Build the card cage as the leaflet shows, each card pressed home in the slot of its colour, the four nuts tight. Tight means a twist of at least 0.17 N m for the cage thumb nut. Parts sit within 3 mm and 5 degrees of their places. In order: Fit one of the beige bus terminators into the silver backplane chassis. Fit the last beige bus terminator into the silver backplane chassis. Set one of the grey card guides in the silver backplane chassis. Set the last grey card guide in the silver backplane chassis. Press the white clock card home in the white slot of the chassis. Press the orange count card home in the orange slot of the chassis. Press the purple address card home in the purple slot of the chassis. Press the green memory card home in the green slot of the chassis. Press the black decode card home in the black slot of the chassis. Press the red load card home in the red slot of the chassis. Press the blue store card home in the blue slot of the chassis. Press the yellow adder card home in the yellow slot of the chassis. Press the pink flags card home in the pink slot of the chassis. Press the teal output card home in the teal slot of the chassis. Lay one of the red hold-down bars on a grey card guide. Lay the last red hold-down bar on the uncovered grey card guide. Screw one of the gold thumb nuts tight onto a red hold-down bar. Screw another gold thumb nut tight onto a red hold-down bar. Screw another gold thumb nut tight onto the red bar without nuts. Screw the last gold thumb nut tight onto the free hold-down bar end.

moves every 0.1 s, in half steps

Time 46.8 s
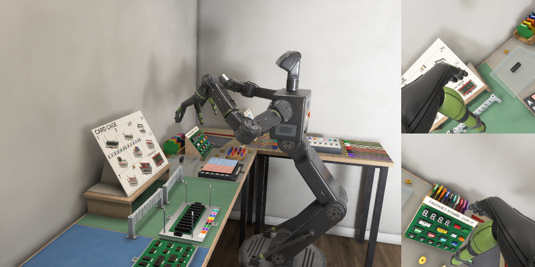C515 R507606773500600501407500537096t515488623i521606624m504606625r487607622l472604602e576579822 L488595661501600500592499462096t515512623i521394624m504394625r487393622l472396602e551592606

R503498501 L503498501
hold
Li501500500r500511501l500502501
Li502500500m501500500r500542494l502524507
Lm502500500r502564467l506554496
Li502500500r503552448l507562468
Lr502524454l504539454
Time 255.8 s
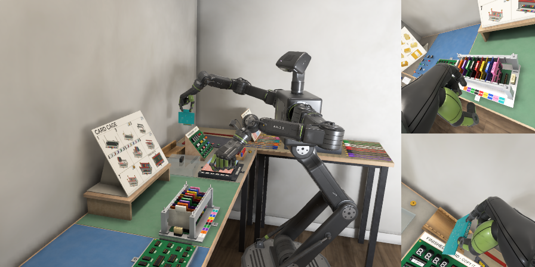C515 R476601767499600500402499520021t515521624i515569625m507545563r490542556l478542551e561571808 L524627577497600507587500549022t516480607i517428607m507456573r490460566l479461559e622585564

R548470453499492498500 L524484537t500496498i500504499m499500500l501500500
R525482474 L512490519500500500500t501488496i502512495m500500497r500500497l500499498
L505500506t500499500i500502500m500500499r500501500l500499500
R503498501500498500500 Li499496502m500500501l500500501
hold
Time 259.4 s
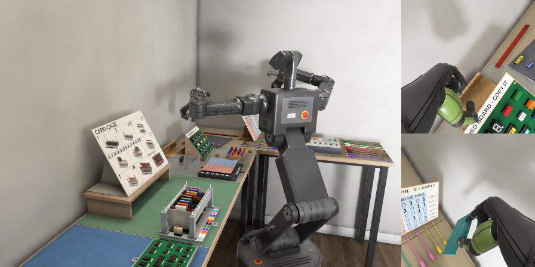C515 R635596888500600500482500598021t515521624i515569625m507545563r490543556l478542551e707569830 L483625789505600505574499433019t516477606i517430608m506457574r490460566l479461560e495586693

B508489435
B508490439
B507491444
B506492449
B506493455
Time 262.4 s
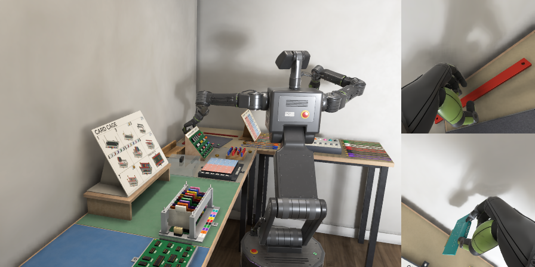C515 R696596882500600500517500599021t515521624i515569625m507545563r490543556l478542551e742569803 L478669859501600500596499472019t516477606i517430608m506457574r490460566l479461560e502588780

L497504499
hold
L502496499500500500500
hold
hold
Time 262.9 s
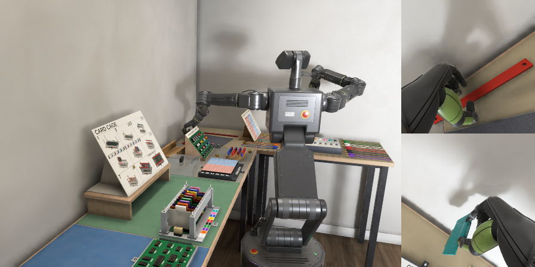C515 R696596882500600500517500599021t515521624i515569625m507545563r490543556l478542551e742569803 L478670859500600500596500473019t516477606i517430608m506457574r490460566l479461560e503588782

L499510498
L499522498500498500500
L500530500
L502530499
L503518496
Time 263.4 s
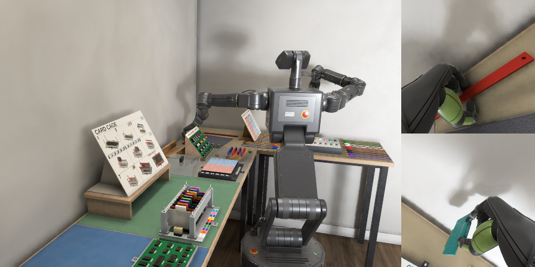C515 R696596882500600500517500599021t515521624i515569625m507545563r490543556l478542551e742569803 L477677859500600500597500474019t516477606i517430607m506457574r490460566l479461560e504591784

L501504497
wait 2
Li500499501
hold
Lt501495500i501504501
hold
Li500505500
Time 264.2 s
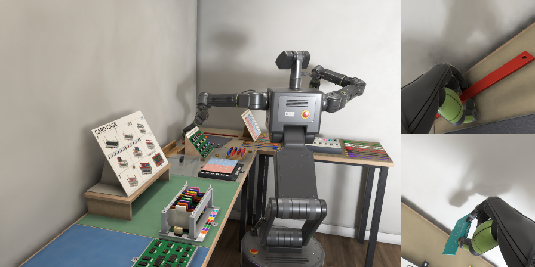C515 R696596882500600500517500599021t515521624i515569625m507545563r490543556l478542551e742569803 L477677859500600500597500474014t517474606i518433608m506457574r490460566l479461560e504591785

Lt500498500i500505500
Lt500499500i500505500
Lt500503500i501505500
Rt502537486 Li501505500
Lt500497498i500504498l500500499
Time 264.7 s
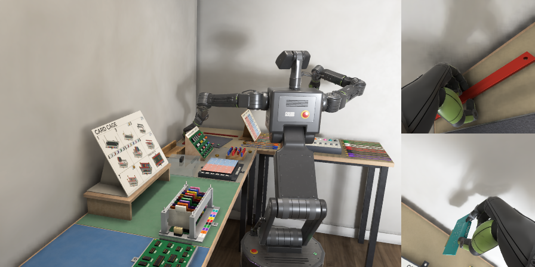C515 R696596882500600500517500599021t514521624i515569625m507545563r490543556l478542551e742569803 L477677859500600500597500474011t517474606i518440607m506457574r490460566l479461560e504591785

Lt501485494i502511493m500500497r500499498l500500498
Lt503476489i504518488r500500497l500500497
Lt503476488i505520487m500500497r500500497l501500497
Lt503476487i505522485m500500497r500500497
Li505523485m500500497r500500497l501499498
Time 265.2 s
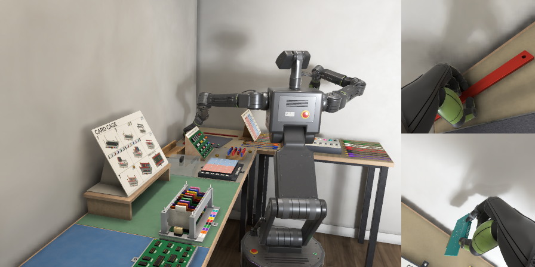C515 R696596882500600500517500599020t512522624i515569625m507545563r490543556l478542551e742569803 L477677859500600500597500474007t518470607i518439608m506456570r490460562l479461556e504591785

Rt506537486 Lt503476486i505523484m500500497r500500497l500500498
Lm500500497r500500497l500500498
Lm500500497r500500497l500500498
hold
Lm500500498l502502504
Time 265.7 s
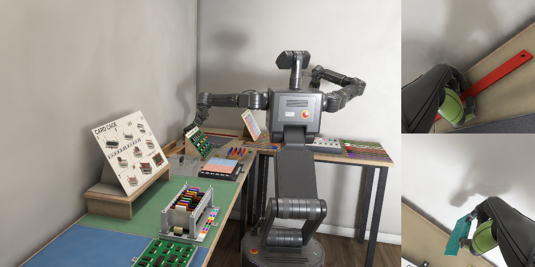C515 R696596882500600500517500599021t513521624i515569625m507545563r490543556l478542551e742569803 L477677859500600500597500474007t518469607i518439608m506456566r491460558l479460553e504591785

Ll502502504
Ll502502504
Ll502502503
Ll502502503
Ll502502503
Rt506537486
hold
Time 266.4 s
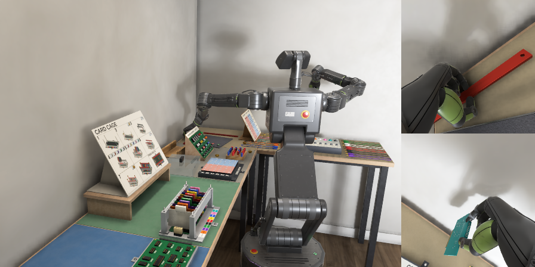C515 R696596882500600500517500599021t513521624i515569625m507545563r490543556l478542551e742569803 L477677859500600500597500474006t518469607i518439608m506456565r491460558l481465560e504591785

hold
hold
R475498490500498500500 L505468497500502500500
R443498482 L513434495500508500500
R419496474500496500500 L536414491500522500500
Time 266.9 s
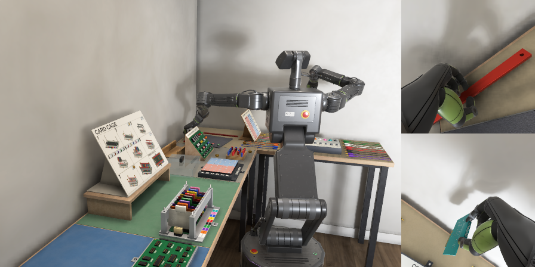C515 R690596881500600500516500599021t514521624i515569625m507545563r490543556l478542551e740568805 L479670859500600500596500471006t519469607i518439608m506456565r491460558l481465560e502589781

R406496470500494500500 L562410481500538500500
R400498468500494500500 L578410477501548502500
R400498468500494500500 L585416477500554500500
R401498470500494500500 L589422476500556500500
R399498471501494502500 L591424476500556500500
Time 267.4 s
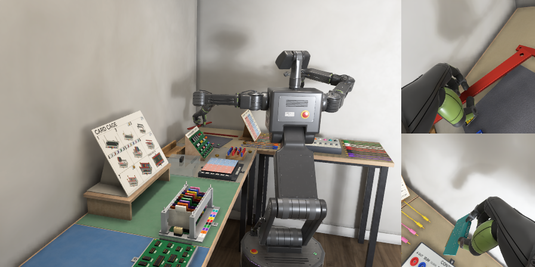C515 R662596873500600500511500599021t514521624i515569625m507545563r490543556l478542551e727564814 L499648853500600500575500433006t519469607i518439608m506456565r491460558l481465560e497585763

R399498471501494502500 L591424476500558500500
R399498471500494500500 L593424475497558499500
R399498471500494500500 L594426476497558499500
R401498470501494502500t506538486 L594430476499560498500
R401498470501494502500 L597454475499562498500
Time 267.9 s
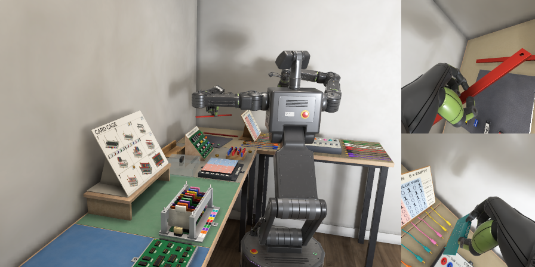C515 R634596866500600500505500600021t514521624i515569625m507545563r490543556l478542551e707561822 L523629847499600500529500404006t519469607i518439608m506456565r491460558l481465560e497585754

R407496472 L597480475500560500500
R425498476500496500500 L583498477500552500500
R445498481 L563504483499540498500
R474498489 L538504491499522498500
R495498496
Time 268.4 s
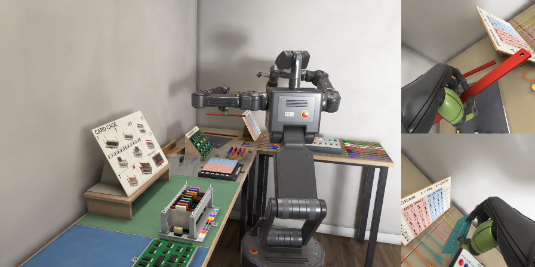C515 R615596860500600500502500600021t516521624i515569625m507545563r490543556l478542551e691558824 L541628842499600500488500401006t519469607i518439608m506456565r491460558l481465560e497584754

R504498498
hold
hold
Rt503538486
hold
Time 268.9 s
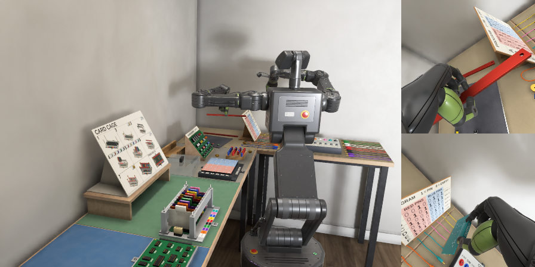C515 R615596860500600500502500600021t516521624i515569625m507545563r490543556l478542551e691558824 L541628842500600500488500401006t519469607i518439608m506456565r491460558l481465560e497584754

L501498497
hold
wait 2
Rt502538485 B498501503
B492503512
B482506524
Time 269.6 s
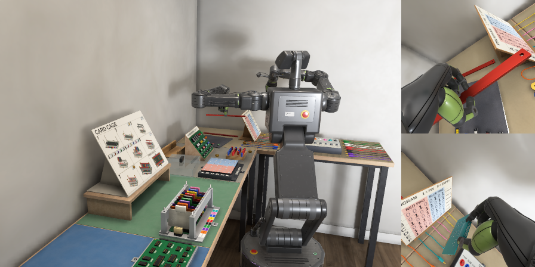C515 R613597860500600500501500600021t515521624i515569625m507545563r490543556l478542551e689558824 L540628840500600499490499401006t519469607i518439608m506456565r491460558l481465560e496584751

L498494492502500499500 B473510536
B465513547
B457515558
B451516566
B447517571
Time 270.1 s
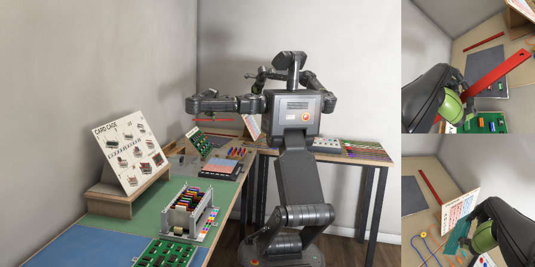C515 R584596833500600500482500598021t515522624i515570625m507545563r490543556l478542551e666558813 L515628800500600500509500400006t519469607i518439608m506456565r491460558l481465560e490584704

B445517574
B444518576
B445518575
B447517572
B450516567
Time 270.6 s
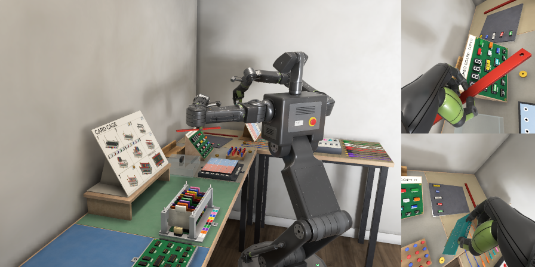C515 R552596785500600500455500589021t515522624i515570625m507545563r490543556l478542551e637558790 L495628735500600500536500407006t519469607i518439608m506456565r491460558l481465560e498584636

B455515561
B462513551
B470510541
B479507529
B489504517
